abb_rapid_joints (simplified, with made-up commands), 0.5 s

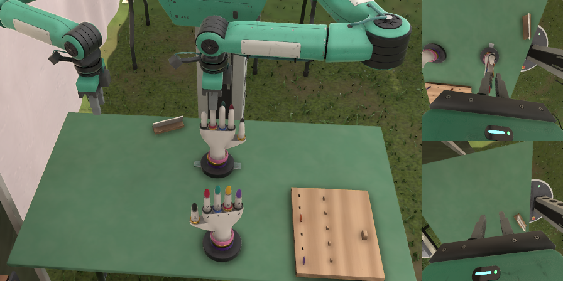R joints 72 62 -79 129 -99 91 -28, 436 -260 197, -1 1 -100, -100 -8 1, 31. L joints 92 29 -94 122 -87 86 7, 426 53 241, -5 -1 -100, -100 -9 5, 13. Torso joints 660. Base. Camera 1388 207 1094, -69 -12 -71, -16 99 -1
T_ROB_R: MoveAbsJ [72.1,61.5,-79.0,129.1,-98.9,91.3,-28.2], v10, fine, tool0;
T_ROB_R: g_MoveTo 31.0;
T_ROB_L: MoveAbsJ [92.1,28.9,-93.8,121.7,-87.4,86.0,7.4], v10, fine, tool0;
T_ROB_L: g_MoveTo 13.2;
Set_torso [660.4];
Set_base [0.0,0.0,0.0];

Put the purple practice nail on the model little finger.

T_ROB_R: MoveAbsJ [72.1,61.6,-79.0,129.3,-99.0,91.3,-28.1], v10, fine, tool0;
T_ROB_L: MoveAbsJ [93.3,29.0,-92.5,121.8,-85.5,87.1,7.7], v40, fine, tool0;
Set_base [0.1,-0.2,0.0];
